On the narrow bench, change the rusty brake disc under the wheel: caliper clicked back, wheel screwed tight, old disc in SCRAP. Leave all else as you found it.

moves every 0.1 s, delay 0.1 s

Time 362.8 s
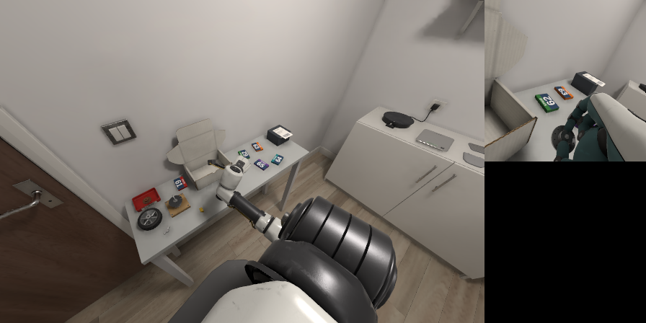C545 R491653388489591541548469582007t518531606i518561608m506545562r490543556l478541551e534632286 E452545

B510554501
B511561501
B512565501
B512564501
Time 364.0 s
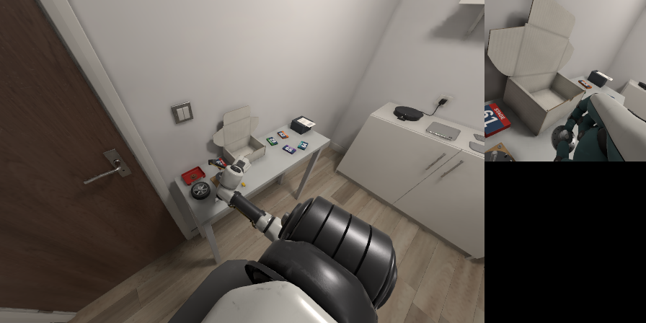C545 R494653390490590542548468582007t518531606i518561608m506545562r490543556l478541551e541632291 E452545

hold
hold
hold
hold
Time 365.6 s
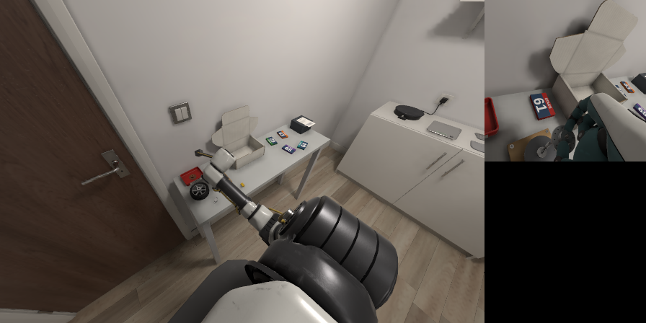C545 R470651387480598506517497599007t518531606i518561608m506545562r490543556l478541551e525629300 E452545

R498507498498498500500
R499501499
hold
hold
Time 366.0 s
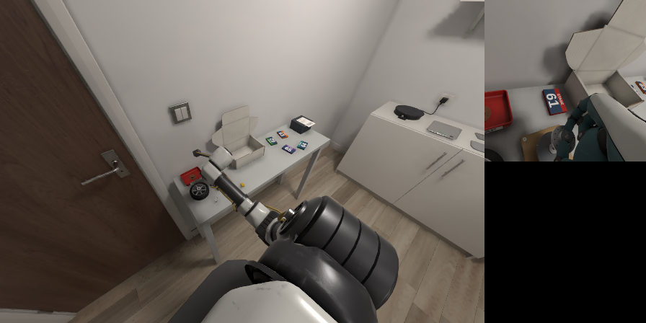C545 R469653387479598503513500599007t518531606i518561608m506545562r490543556l478541551e524629300 E452545

hold
hold
R501498499
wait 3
R500498499501500498500
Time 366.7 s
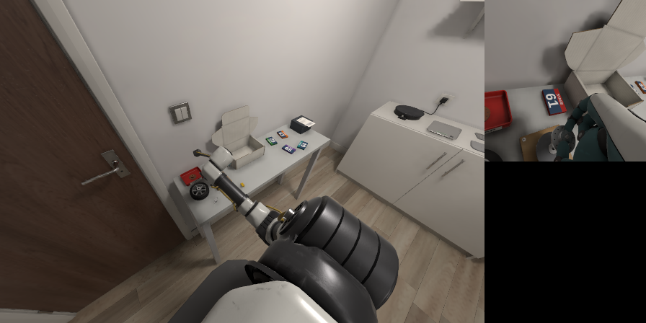C545 R469653387479598503514500599007t518531606i518561608m506545562r490543556l478541551e524629300 E452545

R500499499502500495500
R499500498501500494500
R499501498
R499502499
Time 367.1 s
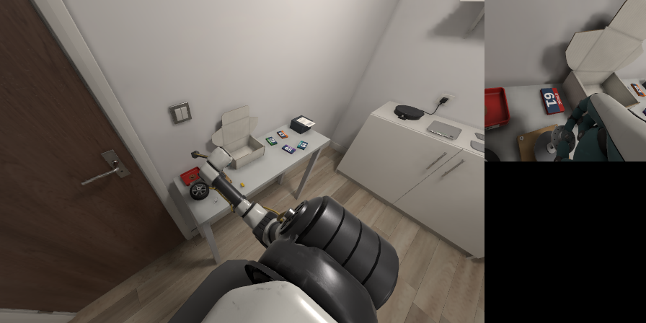C545 R470654387485599504514498599007t518531606i518561608m506545562r490543556l478541551e521629299 E452545

R500504499
R500504499
R500504499
R499504499i502490494
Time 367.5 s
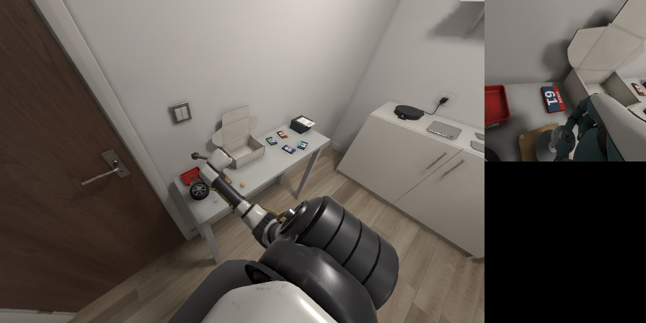C545 R470656387485599504514498599007t518531606i518561608m506545562r490543556l478541551e521629299 E452545

R500504499
R500504499
R500504499
R500505498
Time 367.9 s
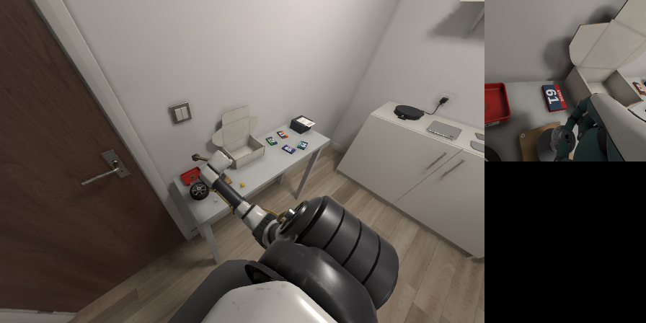C545 R470659387485599504514498599007t518531606i518561608m506545562r490543556l478541551e521630298 E452545

R500504498
R500498499
hold
hold
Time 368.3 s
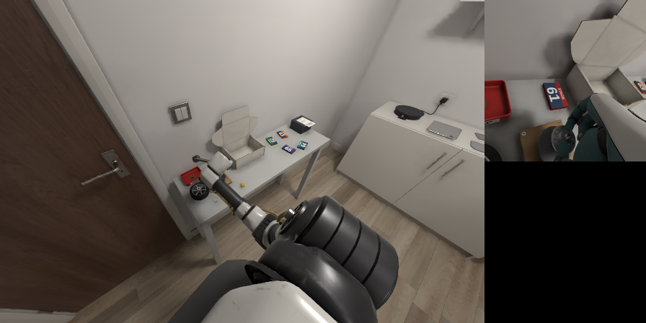C545 R470659387485599504514498599007t518531606i518561608m506545562r490543556l478541551e521630298 E452545

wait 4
R499498498
R499499498
hold
R500500498
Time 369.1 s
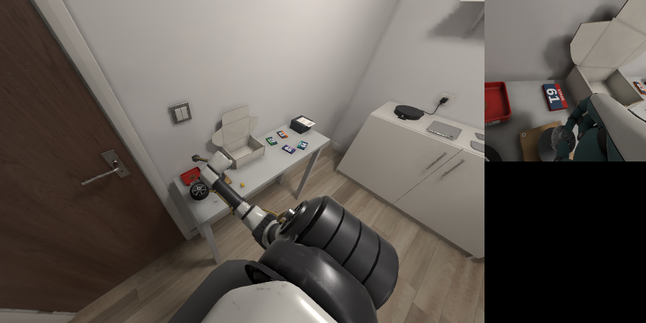C545 R469659387485599504514498599007t518531606i518561608m506545562r490543556l478541551e521630298 E452545

R501500499
hold
R500501500
hold
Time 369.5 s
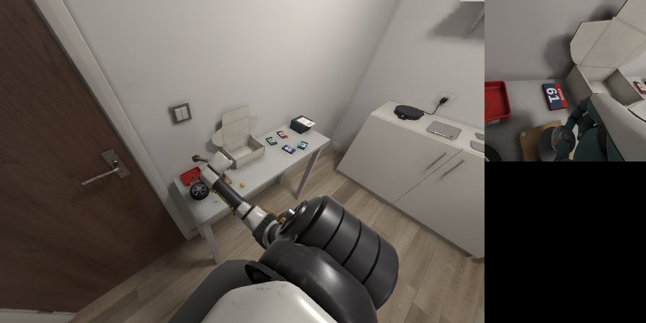C545 R470659387485599504514498599007t518531606i518561608m506545562r490543556l478541551e522630298 E452545

R498499499
R499499498
R499501498
R500503499
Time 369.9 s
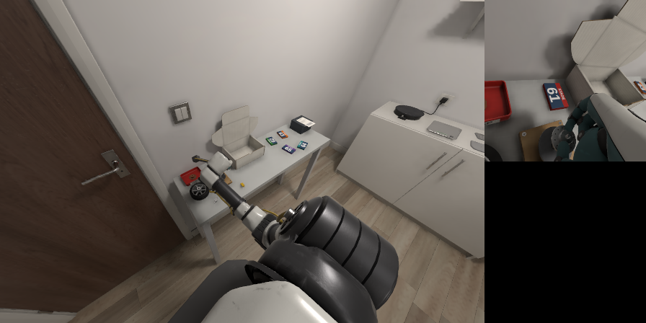C545 R469660387485599504514498599007t517531606i518562608m506545562r490543556l478541551e521630298 E452545

R500504499
R500504499
R500504499
R500504499
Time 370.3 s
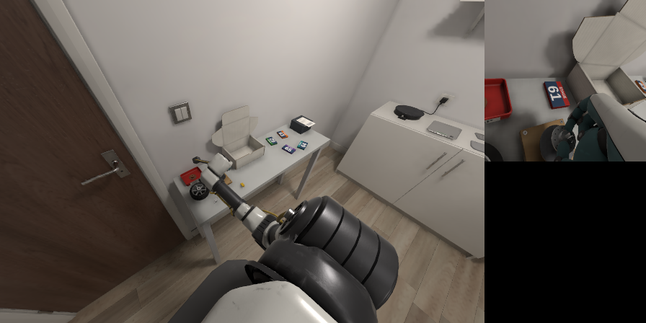C545 R469662387485599504514498599007t517531606i518561608m506545562r490543556l478541551e521630297 E452545

R500504499
R500503499
R500503499
R500504499
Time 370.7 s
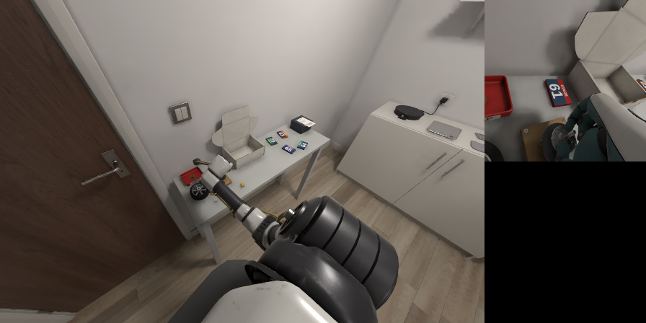C545 R469664387485599504513498599007t517531606i518561608m506545562r490543556l478541551e521630297 E452545

R500504499
R500503499
hold
hold
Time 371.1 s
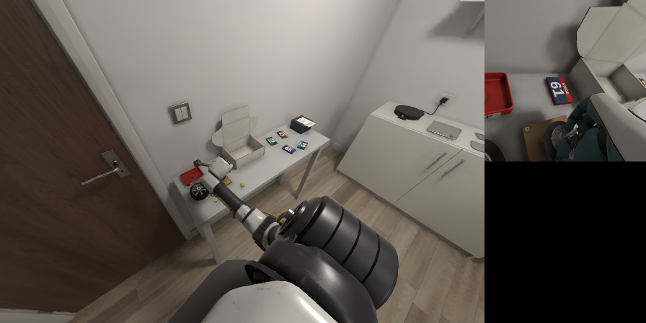C545 R470666387485599504513498599007t517531606i518562608m506545562r490543556l478541551e521631296 E452545

Rt500507497i502490495
R499499499t500503499i501495498
Rt500499500i500501500
Rt500497500i500502500
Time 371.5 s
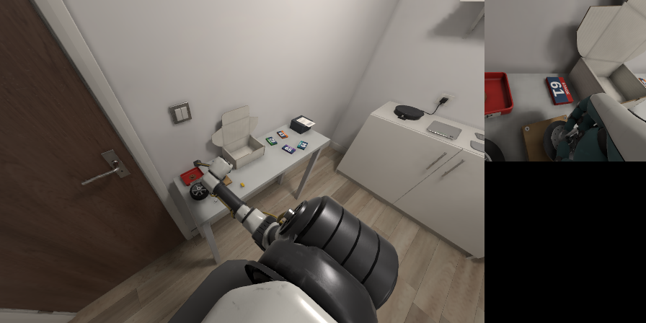C545 R469666387485599504514498599008t517531607i518562608m506545562r490543556l478541551e521631297 E452545

R500499499t500495500i499504500
Rt500493500i499507500m500499503r500498502l500499501
Rt499494500m500499506r500499504l500499503
Rt500495501r500498507l501498507
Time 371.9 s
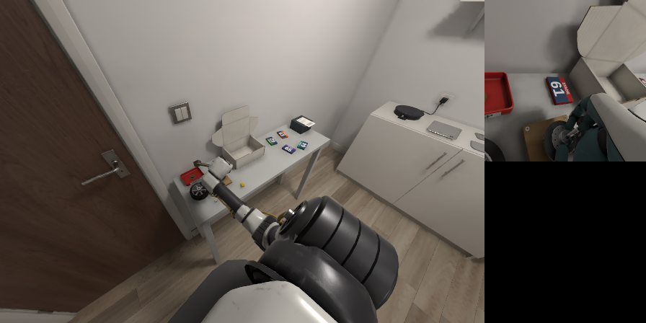C545 R469666387485599504514498599017t517524606i517569608m506544565r490542558l478540552e521631297 E452545

Rt500497501i500501500m500500506
R500493499m500500505r500500504l500500503
R500484499t500501499i501498499m500499505r500499504l500500503
R500477499t500505498i501495498m500499501r500500501l500500501
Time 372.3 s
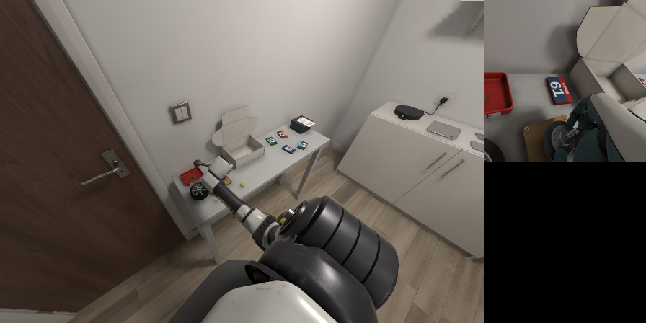C545 R470665387485599504514498599020t517522607i517570608m506544572r490541563l478539557e521631297 E452545

R499474499t500508498i501493497m500500497r500500497l501501498
R503475498501497499500t500500501i500501501m500500501r500500501l501500501
R509476497501491498500t500499501
R520486495500483497500i499505502r500500502l500500502
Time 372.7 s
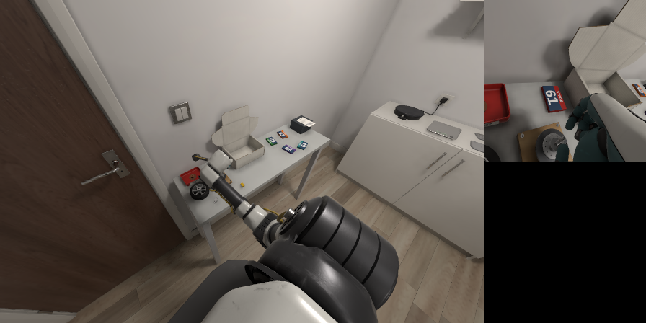C545 R470656387486599504511497599013t517526606i518566607m506543572r490540564l479539558e522630299 E452545

R532498492500475495500i499502500r500500501l500500501
R542510489501470494500
R547515488501467493500
R543515489501468494500
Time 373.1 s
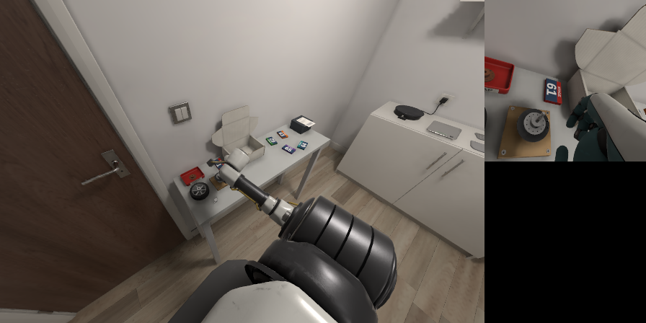C545 R486658383494600501470497595016t517525606i517569608m506543574r490540566l479539560e553622303 E452545

R537513490500472495500
R527509492500480496500
R518506494500486497500
R508503497500492499500
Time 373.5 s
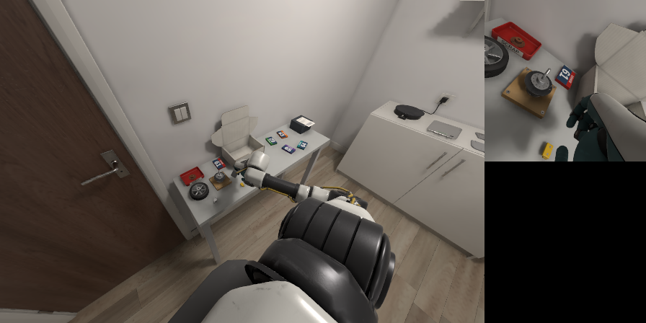C545 R498662380500600500442500581016t517525606i517569607m506543574r490540566l479539560e573605308 E452545

R503500499
hold
hold
hold
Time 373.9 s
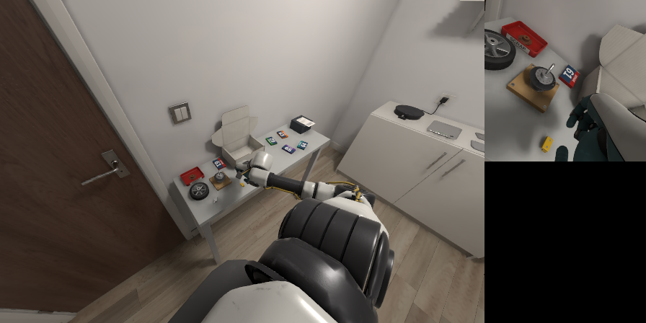C545 R500662380500600500440500580016t517525606i517569607m506543574r490540566l479539560e575602308 E452545

hold
hold
R499499500
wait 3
Rt500499502i499502503
Rt501493510i498509512
R499499499t501482517i498523517
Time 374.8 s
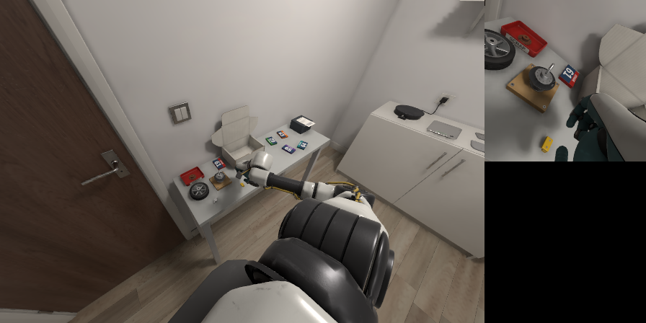C545 R499663380500600500440500580018t517524608i516571610m506543574r490540566l479539560e575603308 E452545

Rt500472515i499530512
Rt498472507i500524503
Rt499482501i501511499
Rt498493499i501504499
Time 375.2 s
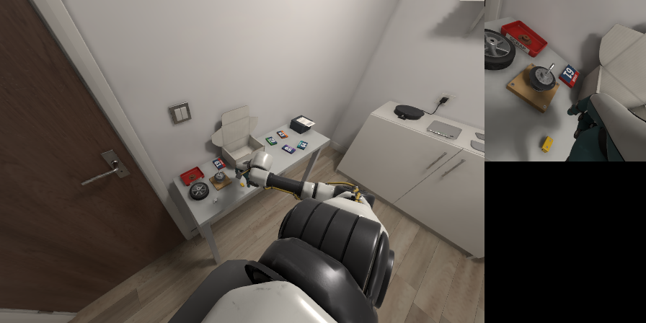C545 R499663380500600500440500580065t517493625i515604624m506543574r490540566l479539560e575603308 E452545

Rt499497499
Rt499502500i500499500
Rt499513501i499489502
R499500499t500514501i500488502
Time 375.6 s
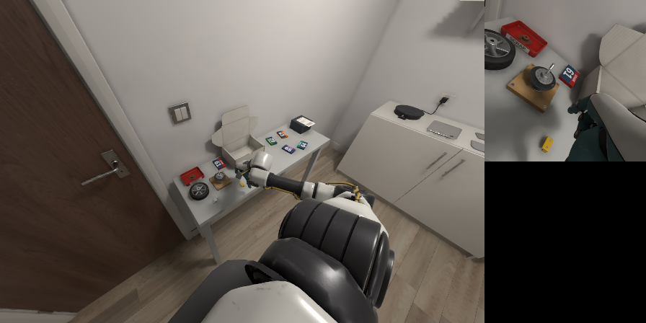C545 R499663380500600500440500580067t515491624i515604624m506543574r490540566l479539560e575603308 E452545

R499502499500501500500t500512500i500486501
R499504499500502500500t500510500i500489500
R499505499500503500500t500512500i500490500
R499507499500503500500t500513500i500490500
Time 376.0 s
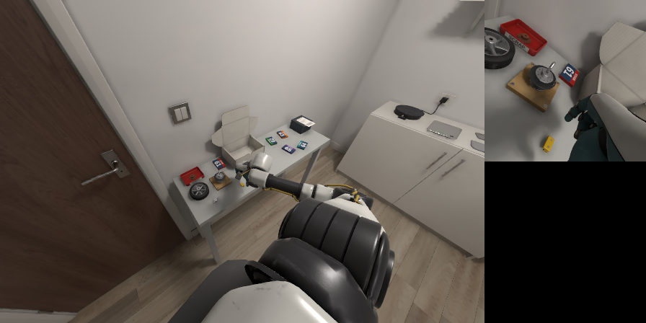C545 R499664380500600500442500581039t515510625i515585626m506543574r490540566l479539560e574606307 E452545

R499508499500503499500t500511500i500490500
R499508499t500503500
R498508499500502500500t500503499i500495499r500500499l500500499
R499508499500502500500t500502500i500495500r499500500l500500499
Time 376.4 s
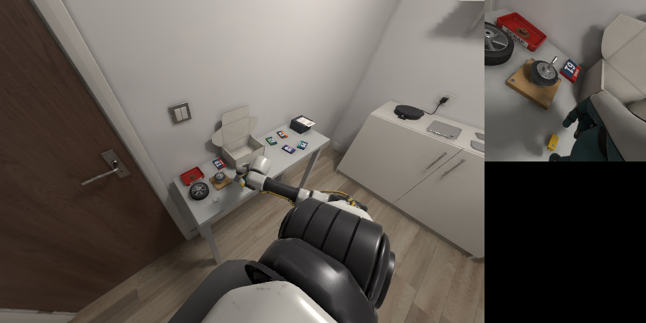C545 R499668380500600500444500583025t515519624i515575626m506543574r490540566l479539560e571610304 E452545

R499509499t500499500i500498500l500499500
R500508500t500504499i500494499m500500499r500500499l500500499
R499507500t500501500i500498500m500500501r501500500l500500501
R499505500t500505499i500494499m500500499l500501500
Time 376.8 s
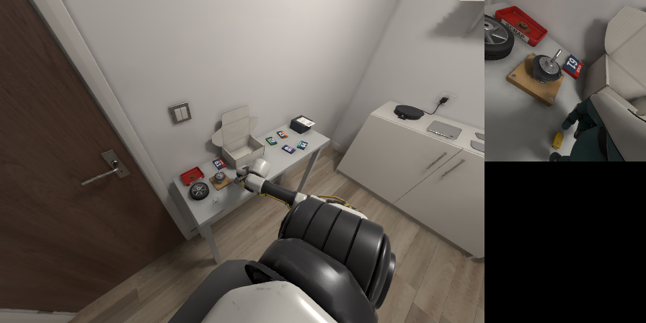C545 R499672380500600500445500584021t515521624i515570625m506543573r490540565l478539559e569613302 E452545

R499504499t500509499i501491499m500500497r500500497l501501498
R500503499t500499500i500502500m500500501r500500501l501500500
Rt500497501m500500502
hold
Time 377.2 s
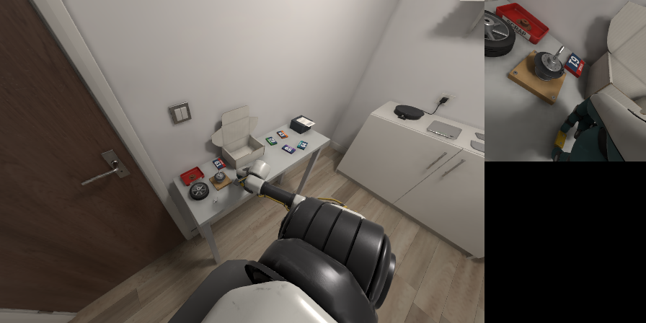C545 R499674380500600500445500584015t515525624i516568625m506543573r490540565l479539559e567615301 E452545

hold
Rt500502500
Rt500506500i500496500
hold
Rt500505500i500496500
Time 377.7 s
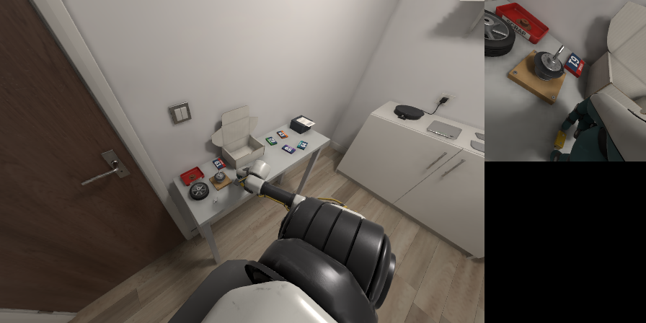C545 R499674380500600500445500584018t515524624i515571625m506543574r491540566l479539560e567615301 E452545

Rt500504500i500496500
Rt500504500i500496500
Rt500504500i500496500
Rt500502500i500498500
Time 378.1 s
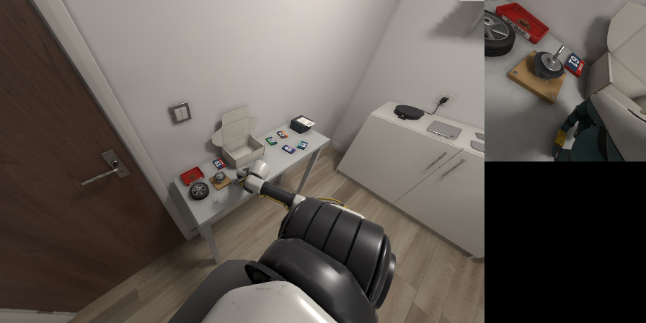C545 R499674380500600500445500584009t515531625i515565625m506543574r491540566l479539560e567615301 E452545

Rt500504499i500496499m500500499r499500499
R499499499t500509497i501491497m500500497r500500497l500500498
Rt501512496i502488496r500500497l500500497
R497493500t501512496m500500497r500500497
R495483501t501513496i502488497m500500497r500500497l501500497
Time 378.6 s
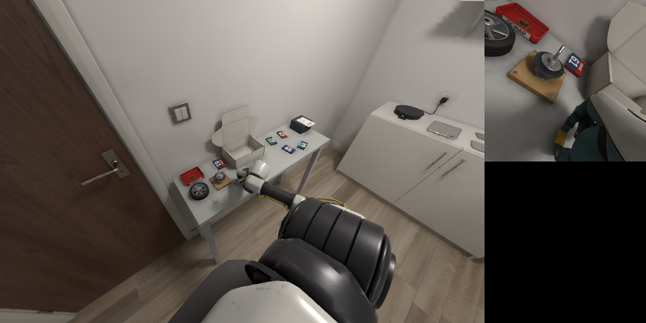C545 R499674380500600500445500584007t515532624i515564625m507543572r490540564l479539558e567615301 E452545

R488472504m500500497r500500497
R480465508500498500500t501512497i501488497m500500497r500500497l501501498
R468464513m500500497r500500497l500500498
R458469517500497500500
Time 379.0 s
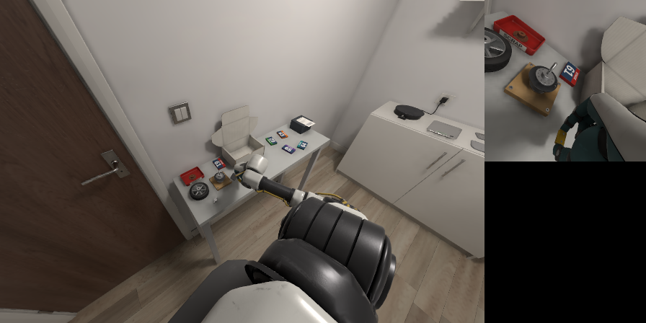C545 R495665382500600500445500583007t515532624i516564625m507544568r491540560l479539555e566613305 E452545

R454479518500497500500m500500497r500501497l500500498
R457488517501497500500
R468499512500498500500
R483508506m500501498r499501499l500501499
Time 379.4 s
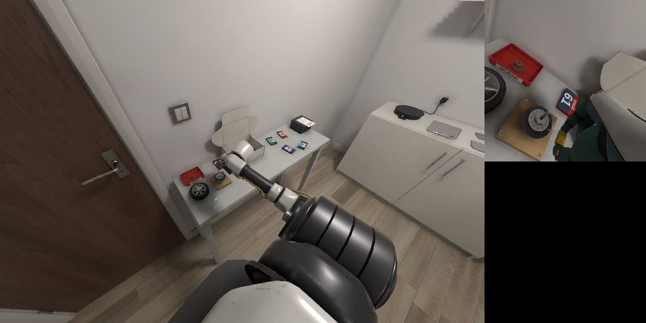C545 R479656389500600500441500581007t515532624i515564625m507544565r491541557l479540552e545621309 E452545

R493509502
R499505499501500500500
Rr500502499l500501499
hold
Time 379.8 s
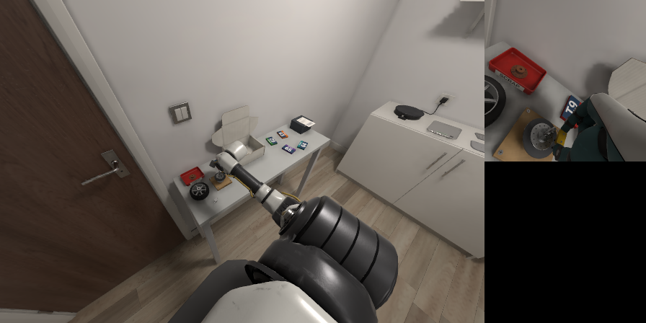C545 R474659391500600500441500580007t515532624i515564625m507545563r490541556l479541551e538623309 E452545

hold
hold
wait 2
R501499499
R501500499
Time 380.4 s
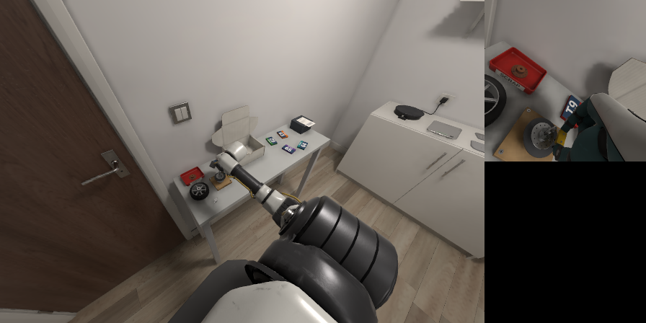C545 R474659391500600500440500580007t515532624i515564625m507545563r490543556l478542551e538623309 E452545

R500501499
R500503498
R500503499
R500504499
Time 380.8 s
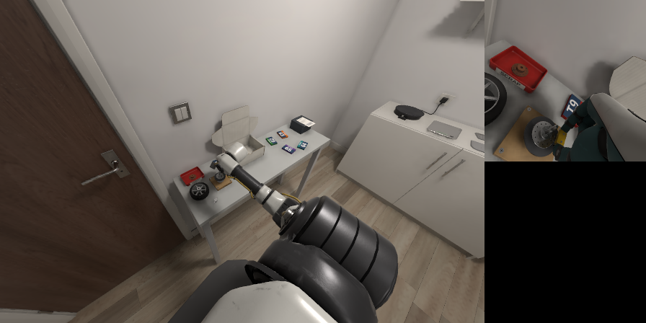C545 R474660390500600500440500580007t515532624i515564625m507545563r490543556l478542551e538623308 E452545

R499504499
R500504499
R500504499
hold
